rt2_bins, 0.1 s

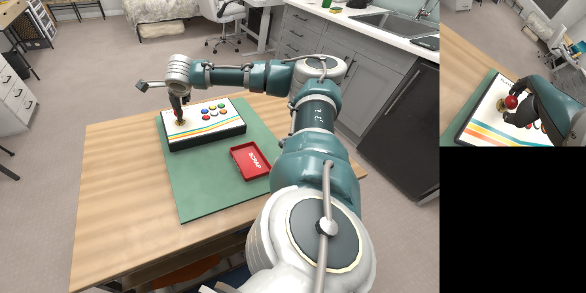R 538 -468 115, 0 0 -100, 79 -61 0, 41, tips 15 19 125, 23 74 125, 6 75 125, -10 41 65, -22 39 59. Head -56 47. Camera 96 -72 557, 37 -56 -74, -83 -55 0

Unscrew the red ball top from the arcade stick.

0 128 128 128 127 128 89 147 128 128 128 128 128 128 128 128 128 128 128 128 128 128 128 128 128
